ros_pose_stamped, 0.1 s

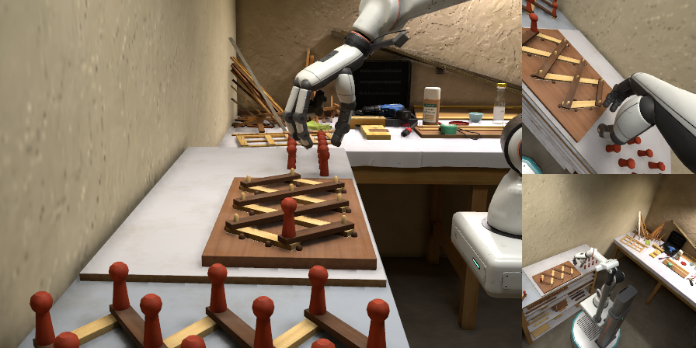R 488 -8 117, 2 1 -100, 95 30 2, 43, tips 21 34 176, 34 99 178, 9 99 178, -14 57 94, -30 55 84. Base. Camera 543 1243 363, 5 -97 -25, -100 -5 -1
pose: {position: {x: 0.4883, y: -0.0075, z: 0.1169}, orientation: {x: 0.592, y: 0.806, z: 0.011, w: 0.006}}
gripper: {position: 0.0435}
thumb: {thumb_x: 0.0212, thumb_y: 0.0343, thumb_z: 0.1762}
index: {index_x: 0.0339, index_y: 0.0992, index_z: 0.1780}
middle: {middle_x: 0.0085, middle_y: 0.0988, middle_z: 0.1782}
ring: {ring_x: -0.0141, ring_y: 0.0570, ring_z: 0.0938}
little: {little_x: -0.0302, little_y: 0.0555, little_z: 0.0843}
base: {forward: 0.0000, left: 0.0000, turn_left: 0.000}

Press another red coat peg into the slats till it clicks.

pose: {position: {x: 0.4809, y: -0.0591, z: 0.1056}, orientation: {x: 0.602, y: 0.798, z: -0.001, w: 0.005}}
thumb: {thumb_x: 0.0214, thumb_y: 0.0335, thumb_z: 0.1761}
ring: {ring_x: -0.0143, ring_y: 0.0578, ring_z: 0.0933}
little: {little_x: -0.0305, little_y: 0.0563, little_z: 0.0837}
base: {forward: -0.0001, left: 0.0000, turn_left: 0.000}
